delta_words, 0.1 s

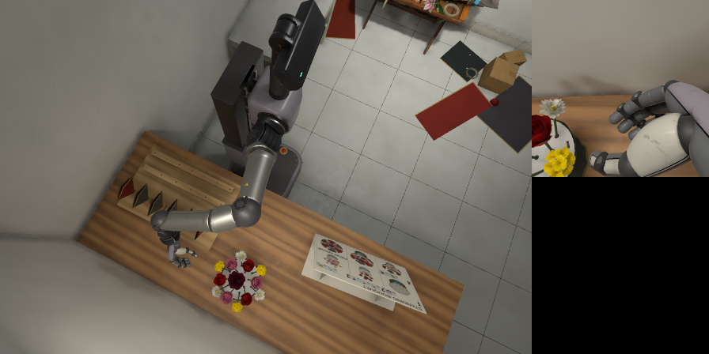R -258 1144 -34, 72 62 -31, -64 42 -64, 32, tips 13 17 105, 17 61 106, 3 62 106, -11 62 102. Base. Camera 1427, 1 97 23, 100 -1 0

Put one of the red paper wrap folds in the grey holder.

R left 2 up 28 away 22 tipaway 9 cw 7 tipleft 5 close 1t500501500i500500500m500500500 B500500500
